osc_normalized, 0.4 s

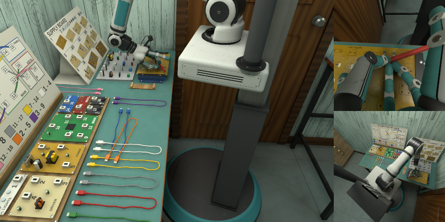R 384 -186 839, -72 -34 -60, 26 67 -69, 7, tips 0 -9 144, 101 -33 138, 5 13 147, -7 8 145, -101 -33 138. Base. Camera -31 914 1461, 24 -74 -62, -95 -32 1

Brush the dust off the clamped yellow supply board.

[-0.014, 0.048, 0.005, 0.000, 0.000, 0.000, 1.00, 0.000, 0.014, -0.014, -0.014, 0.002, 0.010, -0.011, -0.012, -0.019, 0.013, -0.017, -0.018, 0.012, 0.007, 0.005, 0.000, 0.000, 0.000]
